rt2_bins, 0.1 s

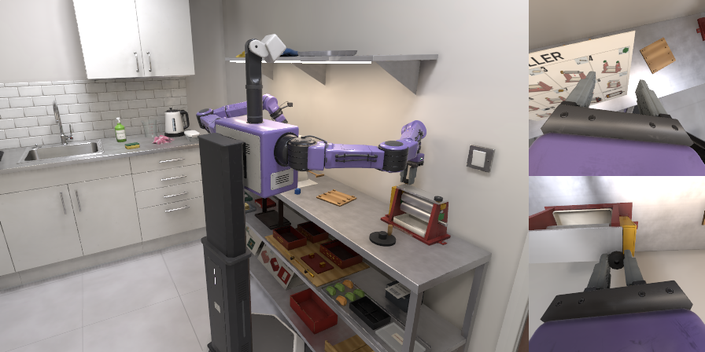R 586 -348 188, 0 0 -100, 3 100 0, 27. L 499 294 294, 47 -33 -82, -57 -82 0, 72. Base. Camera -701 -1054 691, 57 75 -33, 80 -61 -2

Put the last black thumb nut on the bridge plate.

0 128 128 128 128 128 114 209 128 128 128 128 128 128 59 128 128 128
